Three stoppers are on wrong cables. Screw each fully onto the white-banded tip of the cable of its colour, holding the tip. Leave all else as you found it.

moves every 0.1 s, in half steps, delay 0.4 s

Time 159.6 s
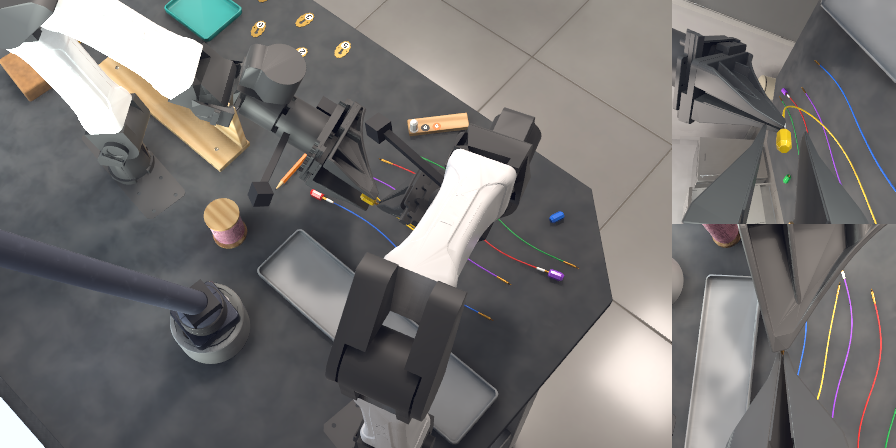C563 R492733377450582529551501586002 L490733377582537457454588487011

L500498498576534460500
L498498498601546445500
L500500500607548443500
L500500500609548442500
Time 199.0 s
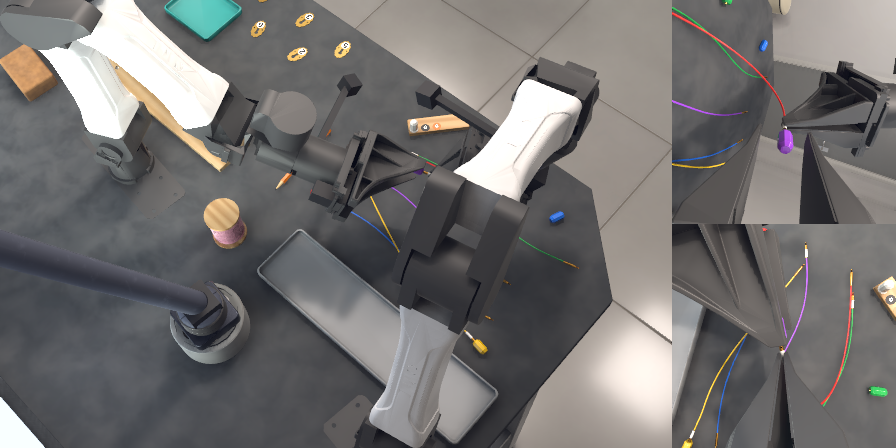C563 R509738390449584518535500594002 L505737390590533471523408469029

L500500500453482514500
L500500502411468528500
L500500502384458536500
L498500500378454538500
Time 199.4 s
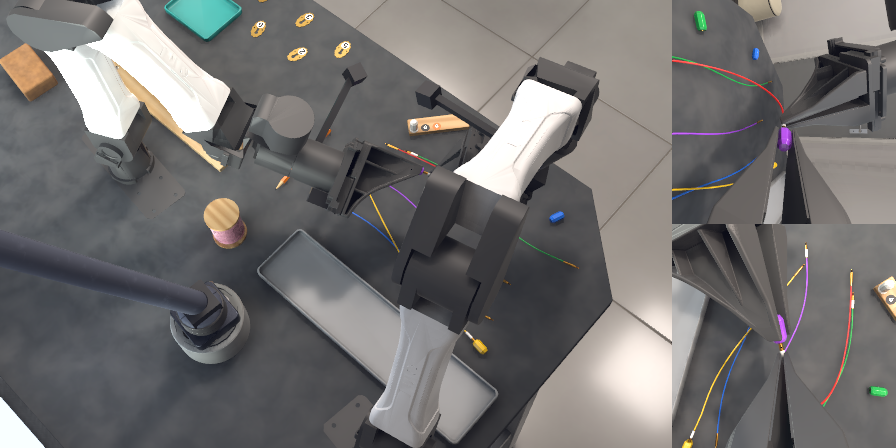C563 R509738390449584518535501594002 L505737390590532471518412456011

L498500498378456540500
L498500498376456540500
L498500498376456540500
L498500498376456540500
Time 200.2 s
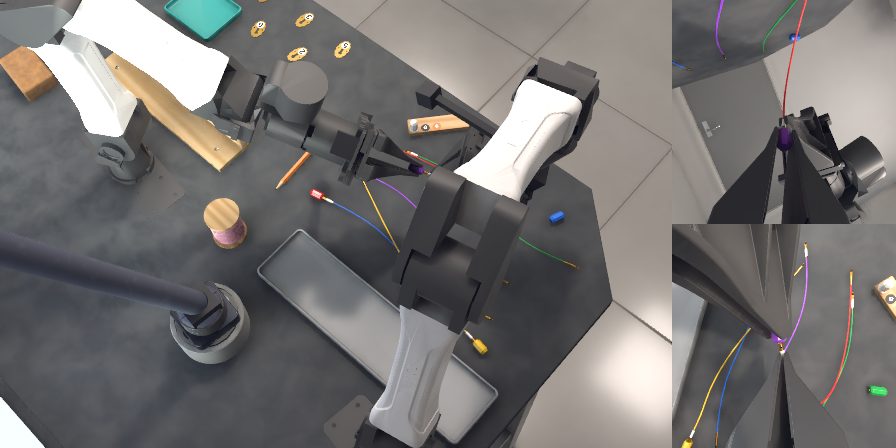C563 R509738390450584518535500594002 L505737390590532471536480591010

L500498500378458540500
L500498500378458538500
L500498500378456538500
L500498502378456538500
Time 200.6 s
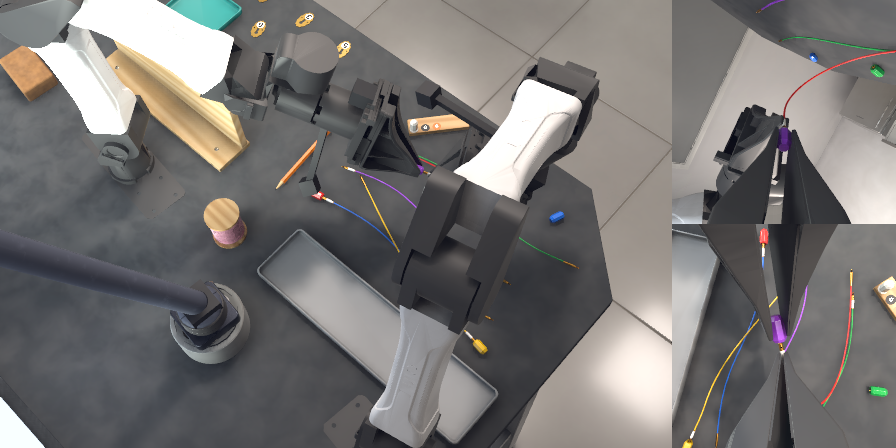C563 R509738390449584518535501594002 L505737390590532472509550586010

L500498502378456538500
L500498500386460534500
L500498500423474522500
hold
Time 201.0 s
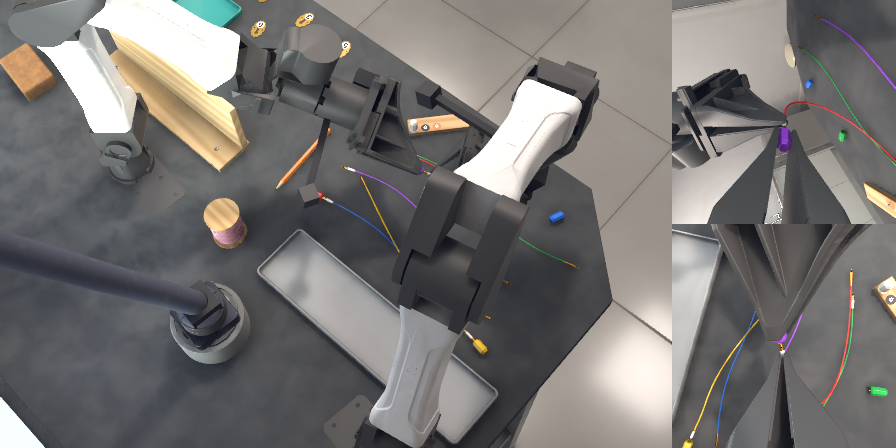C563 R509738390449584518535501594002 L505737390590533472469594512010

hold
L500498500498500500509
hold
hold
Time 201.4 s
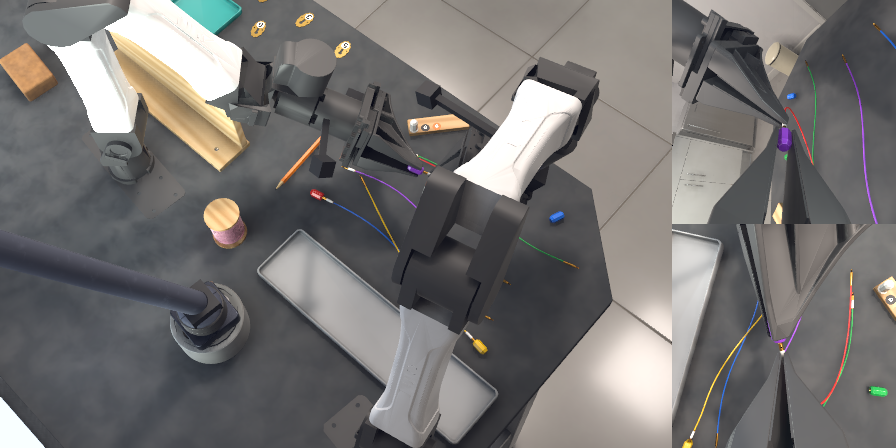C563 R509738390449584518535500594002 L505737390590533472459585467010

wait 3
L500498500500500498516
L500500498528510491500
L500500498569526477500
L502498498604538467500
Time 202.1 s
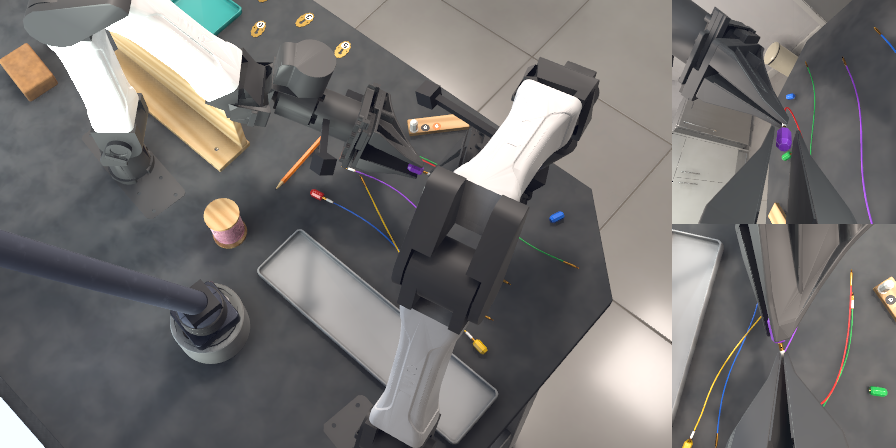C563 R509738390449584518535501594002 L505737390590533472459585467019

L500500498618544462500
L500502500622544462500
L500502502624544462500
L500502502624544462500
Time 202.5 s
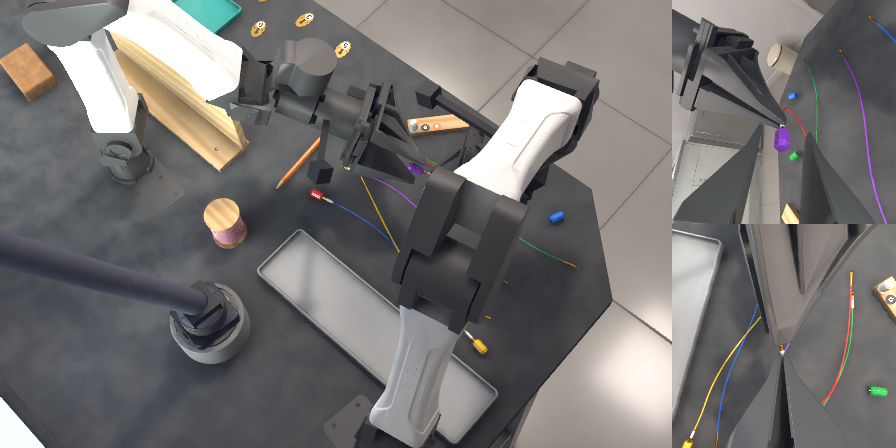C563 R509738390449584518535501594002 L505737390590532471468595505035

L498502502622544462500
L498502502622544462500
L500500502622542460500
L500498502622542460500
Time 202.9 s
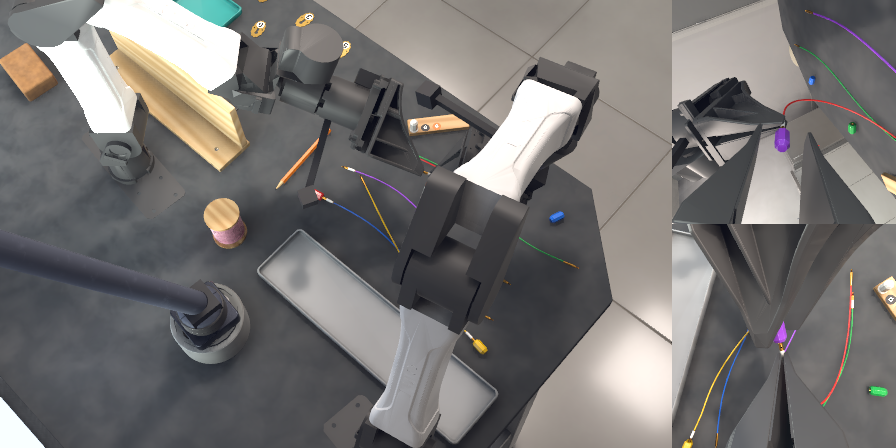C563 R509738390449584518535501594002 L505737390590532471498571570035

L500498502624542460500
L500498502624544460500
L500496502622544460500
L502498502622544460500
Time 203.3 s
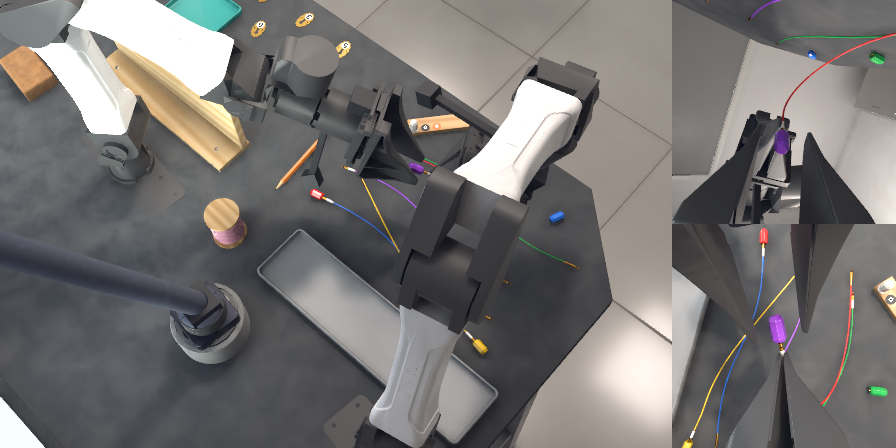C563 R509738390449584518535501594002 L505737390590532471532496595035

L502498504624544460500
L502498502624542460500
L502496502622542460474
L500498500594534467500
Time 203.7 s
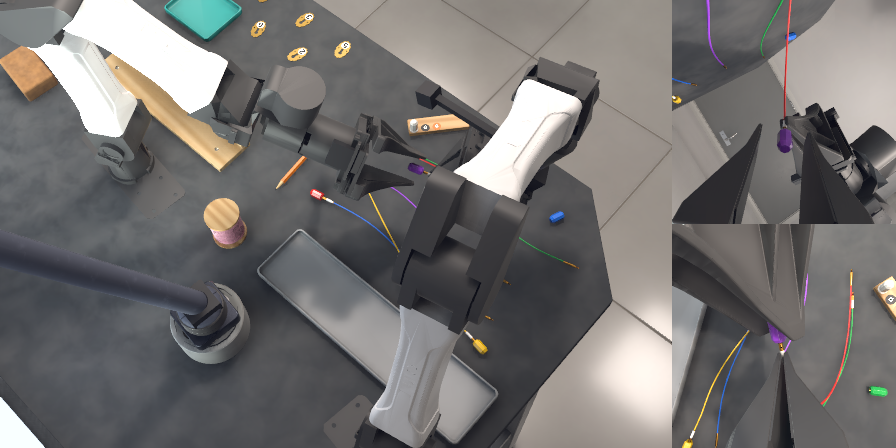C563 R509738390449584518535501594002 L505737390590532470542419540035

L500498498551520481500
L500500500518506495497
hold
hold
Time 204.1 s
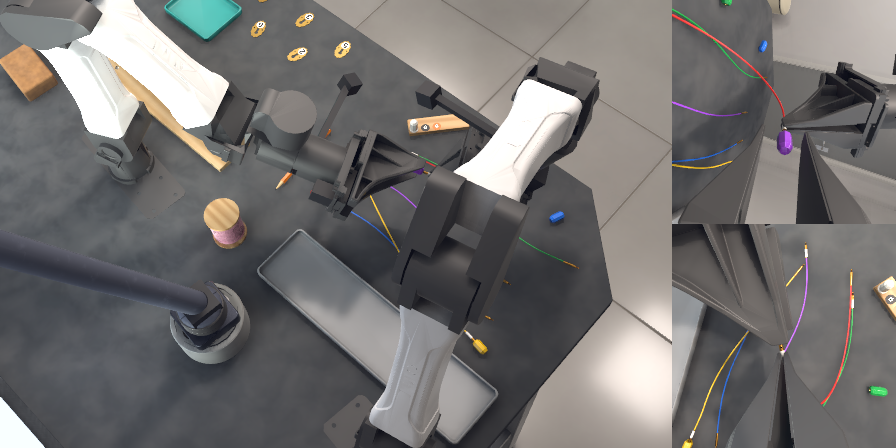C563 R509738390450584518535501594002 L505737391590532471523408468011

L500502500500500500500
L500502500472490509500
L500502502429474522500
L498502502396462533500
L498500500382458538500
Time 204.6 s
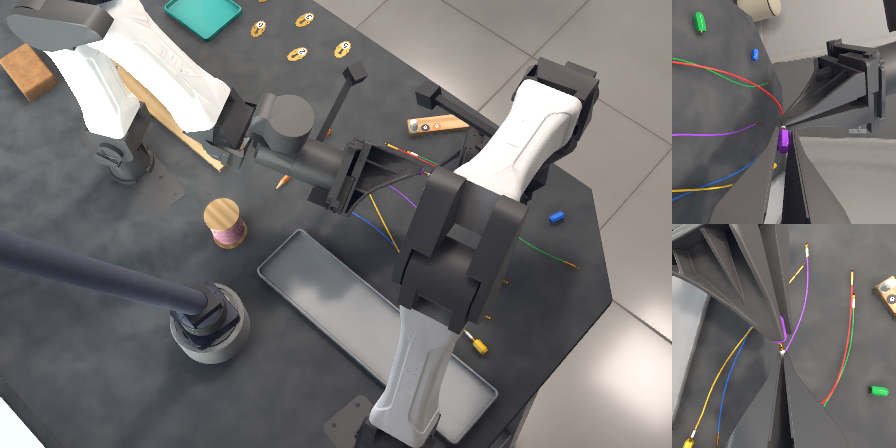C563 R509738390449584518535501594002 L505737390590532471517412455010

L498500498378456540500
L498500496376456540500
L498500496376456540500
L498498496378458540500
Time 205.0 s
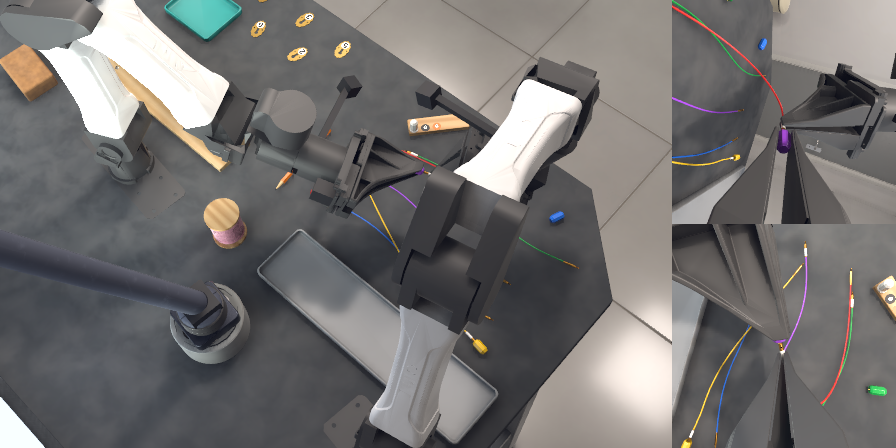C563 R509738390450584518535501594002 L505737390590532471539411523010

L498498498376458540500
L500496498376456538500
L500496498376456540500
L500496498378456540500
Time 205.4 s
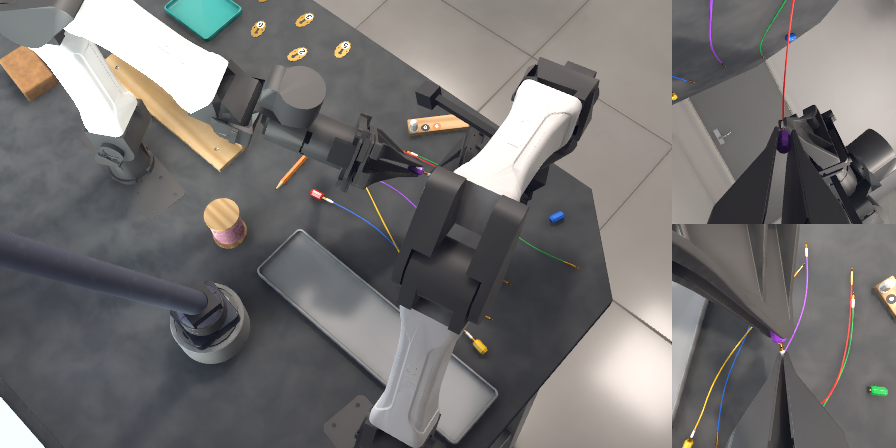C563 R509738390450584518535501594002 L505737390590532471539469587010

L502496500378456538500
L502496500376456538500
L502496500376456538500
L502496500378456538500
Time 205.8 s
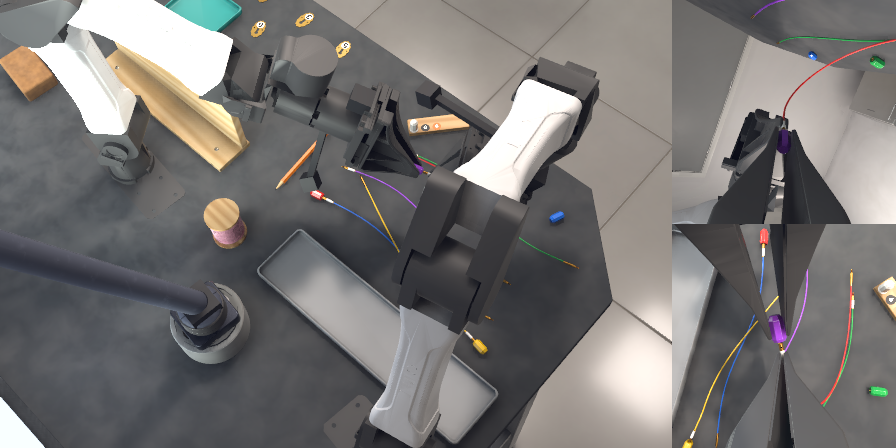C563 R509738390449584518535501594002 L505737390590533471509550586010

L502498502378456538500
L502498502376456536500
L500498502403466529500
L500498502449482515500
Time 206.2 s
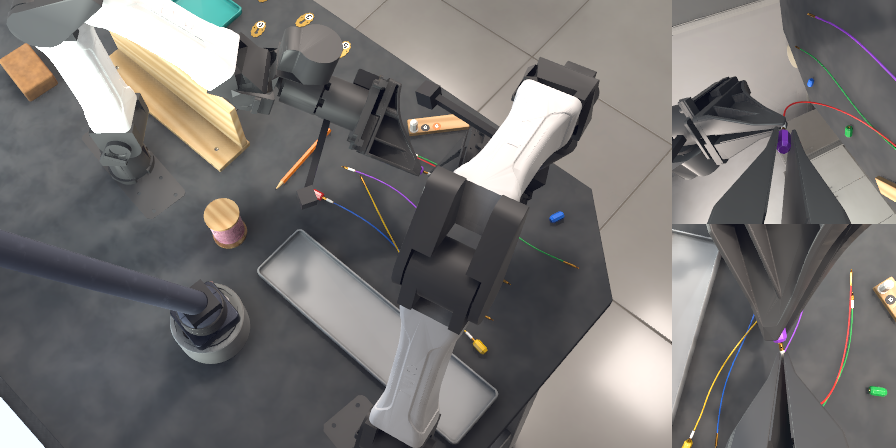C563 R509738390450584518535500594002 L505737390590533471477592532010

L500500502482494505500
hold
L500500500500500500509
L500500500500500500500
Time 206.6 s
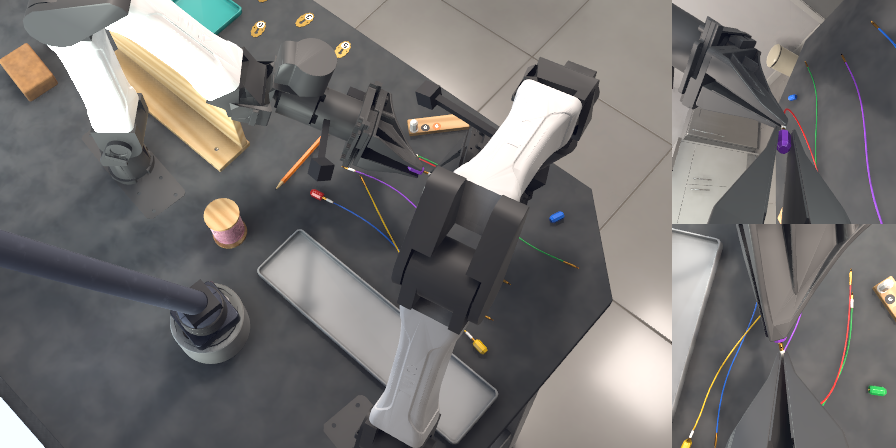C563 R509738390450584519535500594002 L505737390590532471459585467010

L500500500500500500517
L500500500528510491500
L500500500571526476500
L500500500604538467500
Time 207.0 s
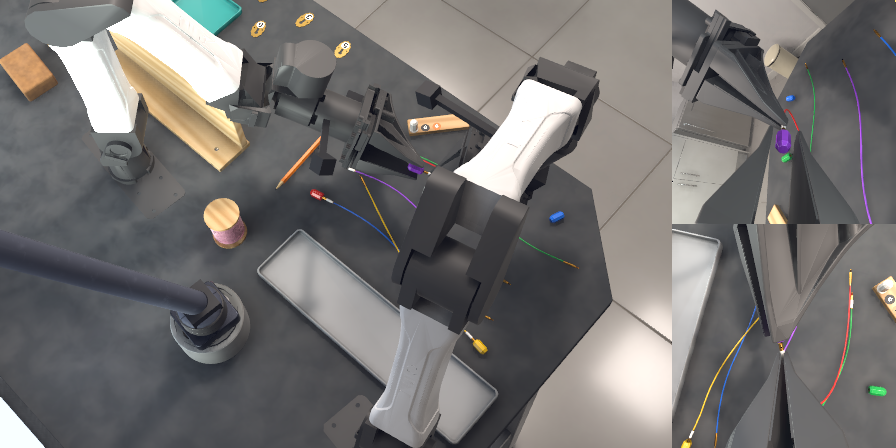C563 R509738390450584519535500594002 L505737390590532471459585466031

L498500500620542462500
L498502500622542462500
L500502500624542462500
L500502500624544462500
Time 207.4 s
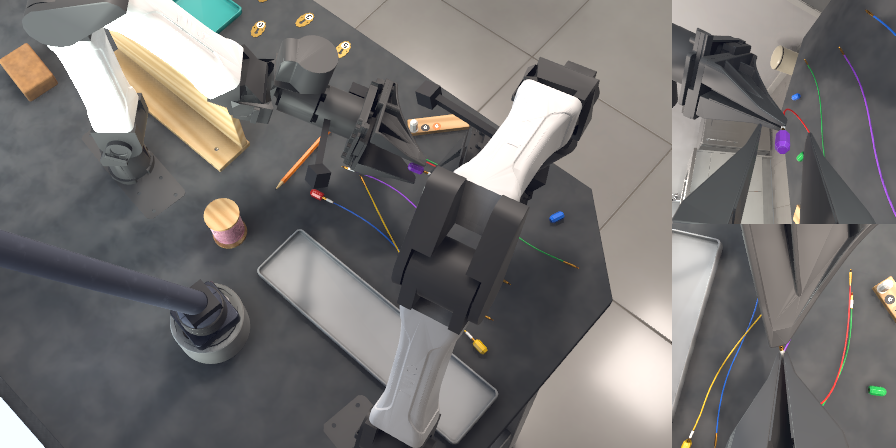C563 R509738390450584519535500594002 L505737390590532471468595505036

L500502500622544462500
L500500502622544462500
L500500504624542460500
L500500504624542460500
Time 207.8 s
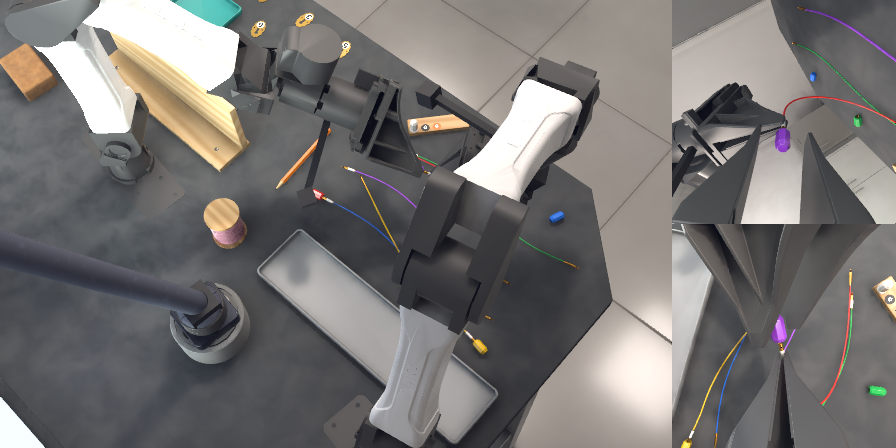C563 R509738390450584519535500594002 L505737389590532471503563578036

L498502502622542462500
L500498502624544462500
L500496502622544460500
L502496502624544458500
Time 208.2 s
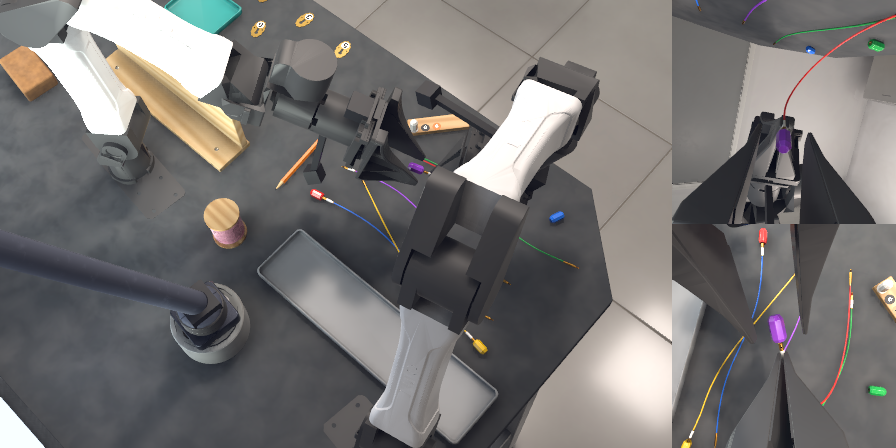C563 R509738390450584519535500594002 L505737390590532471535486593036

L502498502624544460500
L502498504624544460500
L502496504622542460473
L500498500594534467500
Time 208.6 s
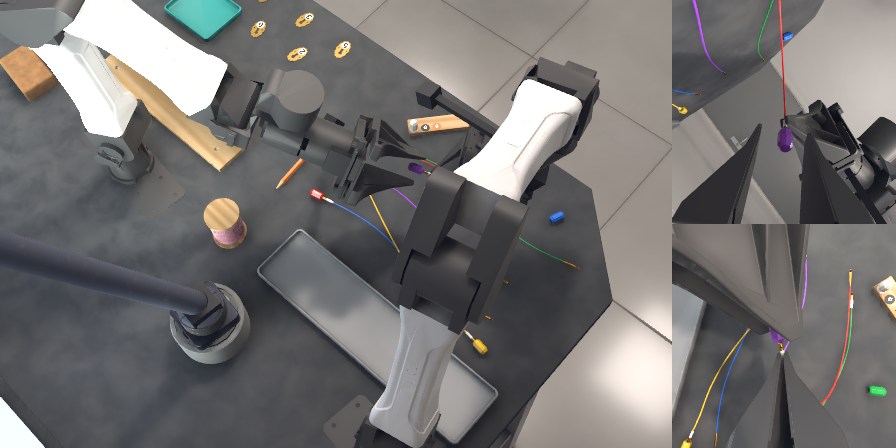C563 R509738390450584519535500594002 L505738390590532471542419540036

L500498500553518481500
hold
L500500502504502500497
L500500500500500500500
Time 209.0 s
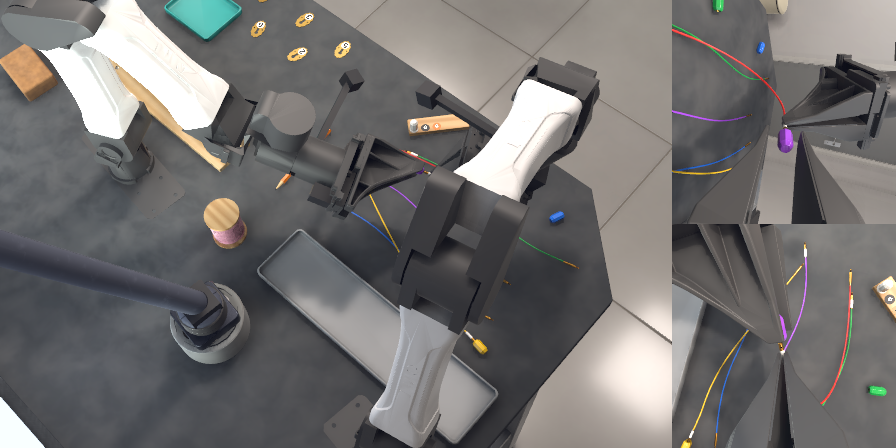C563 R509738390450584519535500594002 L505737391590532471520410462011

hold
L500500502472490509500
L500500502429474522500
L500502502396462533500
